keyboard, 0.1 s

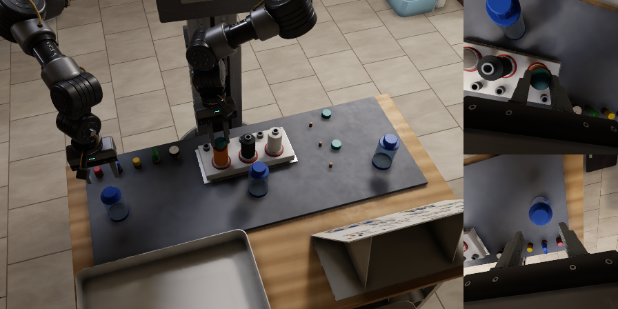R -361 991 667, 0 100 0, -96 0 -27, 59. L -61 1047 821, 9 93 -34, -96 0 -27, 31. Base. Camera 1200, -2 81 59, 100 3 0

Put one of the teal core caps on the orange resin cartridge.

L> f1 i2 j1 x31
